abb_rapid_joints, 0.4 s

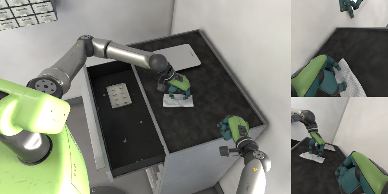R joints 91 24 -107 66 -10 37 114, 643 39 257, -9 55 -83, 40 78 48, 0, tips 21 43 80, 18 45 123, 6 43 74, -10 40 66, -22 38 60. L joints 62 60 -64 107 63 -61 24, 565 251 193, 0 0 -100, -92 39 0, 23, tips 15 -21 124, 15 -73 125, 6 -44 75, -10 -41 66, -22 -39 60. Camera 230 -289 1049, 18 56 -81, 95 -30 0
T_ROB_R: MoveAbsJ [91.2,24.1,-106.6,66.3,-9.9,37.1,113.8], vmax, fine, tool0;
T_ROB_R: g_MoveTo 0.0;
T_ROB_R: Set_thumb [21.4,43.5,80.4];
T_ROB_R: Set_index [17.7,44.9,123.5];
T_ROB_R: Set_middle [6.4,43.4,74.3];
T_ROB_R: Set_ring [-10.0,40.2,65.9];
T_ROB_R: Set_little [-22.2,38.3,60.0];
T_ROB_L: MoveAbsJ [62.5,59.9,-64.1,107.4,63.5,-61.2,24.0], vmax, fine, tool0;
T_ROB_L: g_MoveTo 23.1;
T_ROB_L: Set_thumb [15.3,-20.5,124.0];
T_ROB_L: Set_index [15.4,-73.2,125.4];
T_ROB_L: Set_middle [6.0,-44.0,74.6];
T_ROB_L: Set_ring [-9.9,-40.6,66.4];
T_ROB_L: Set_little [-21.6,-39.0,59.7];

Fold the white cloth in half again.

T_ROB_R: MoveAbsJ [91.6,24.6,-106.9,65.0,-10.0,38.7,114.0], vmax, fine, tool0;
T_ROB_R: Set_thumb [21.8,44.5,80.9];
T_ROB_R: Set_index [17.0,46.9,123.9];
T_ROB_R: Set_middle [6.4,43.3,74.3];
T_ROB_R: Set_little [-22.2,38.3,59.9];
T_ROB_L: MoveAbsJ [60.6,59.0,-64.7,106.8,61.4,-59.4,24.4], vmax, fine, tool0;
T_ROB_L: g_MoveTo 23.2;
T_ROB_L: Set_thumb [15.5,-20.4,124.0];
T_ROB_L: Set_index [15.3,-72.8,125.3];
T_ROB_L: Set_middle [5.6,-43.9,73.9];
T_ROB_L: Set_ring [-9.9,-40.6,66.5];
T_ROB_L: Set_little [-21.4,-38.9,60.0];
